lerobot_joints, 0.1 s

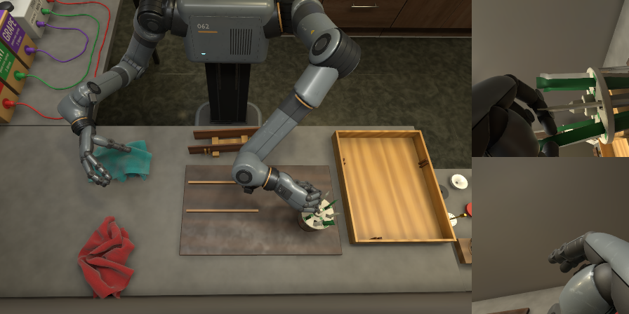R joints -8 28 26 128 78 -58 25, 524 -311 188, 36 81 -47, 92 -23 32, 96, tips 17 -13 122, 29 106 123, 6 107 125, -18 107 121. L joints 112 36 -131 96 68 -106 85, 608 268 181, -27 87 -42, -88 -40 -27, 1, tips 17 -32 108, 25 -55 110, 6 -44 66, -13 -42 59. Torso joints 566. Base. Camera 843 26 945, -41 1 -91, -1 100 2
{"right_j1.pos": -8.1, "right_j2.pos": 27.7, "right_j3.pos": 25.8, "right_j4.pos": 128.0, "right_j5.pos": 77.9, "right_j6.pos": -57.6, "right_j7.pos": 24.7, "right_grip.pos": 100, "right_thumb_x.pos": 16.8, "right_thumb_y.pos": -12.7, "right_thumb_z.pos": 121.9, "right_index_x.pos": 29.1, "right_index_y.pos": 105.9, "right_index_z.pos": 123.5, "right_middle_x.pos": 5.6, "right_middle_y.pos": 107.0, "right_middle_z.pos": 124.6, "right_ring_x.pos": -18.0, "right_ring_y.pos": 106.8, "right_ring_z.pos": 121.1, "left_j1.pos": 111.6, "left_j2.pos": 36.0, "left_j3.pos": -130.5, "left_j4.pos": 96.1, "left_j5.pos": 67.8, "left_j6.pos": -105.9, "left_j7.pos": 84.9, "left_grip.pos": 1, "left_thumb_x.pos": 17.5, "left_thumb_y.pos": -32.0, "left_thumb_z.pos": 108.3, "left_index_x.pos": 24.6, "left_index_y.pos": -55.1, "left_index_z.pos": 109.7, "left_middle_x.pos": 5.6, "left_middle_y.pos": -44.0, "left_middle_z.pos": 66.2, "left_ring_x.pos": -13.4, "left_ring_y.pos": -41.9, "left_ring_z.pos": 59.0, "t1.pos": 566.1, "forward.pos": 0.0, "left.pos": 0.0, "turn_left.pos": 0.0}

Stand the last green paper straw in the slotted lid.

{"right_j1.pos": -8.1, "right_j2.pos": 27.7, "right_j3.pos": 25.8, "right_j4.pos": 128.0, "right_j5.pos": 77.9, "right_j6.pos": -57.6, "right_j7.pos": 24.7, "right_grip.pos": 100, "right_thumb_x.pos": 16.8, "right_thumb_y.pos": -12.7, "right_thumb_z.pos": 121.9, "right_index_x.pos": 29.1, "right_index_y.pos": 105.9, "right_index_z.pos": 123.5, "right_middle_x.pos": 5.6, "right_middle_y.pos": 107.0, "right_middle_z.pos": 124.6, "right_ring_x.pos": -18.0, "right_ring_y.pos": 106.8, "right_ring_z.pos": 121.1, "left_j1.pos": 111.4, "left_j2.pos": 35.9, "left_j3.pos": -130.6, "left_j4.pos": 96.0, "left_j5.pos": 67.7, "left_j6.pos": -105.9, "left_j7.pos": 85.0, "left_grip.pos": 0, "left_thumb_x.pos": 18.5, "left_thumb_y.pos": -36.9, "left_thumb_z.pos": 106.4, "left_index_x.pos": 24.6, "left_index_y.pos": -51.6, "left_index_z.pos": 108.0, "left_middle_x.pos": 5.6, "left_middle_y.pos": -43.9, "left_middle_z.pos": 66.4, "left_ring_x.pos": -13.5, "left_ring_y.pos": -41.9, "left_ring_z.pos": 59.3, "t1.pos": 566.1, "forward.pos": 0.0, "left.pos": 0.0, "turn_left.pos": 0.0}
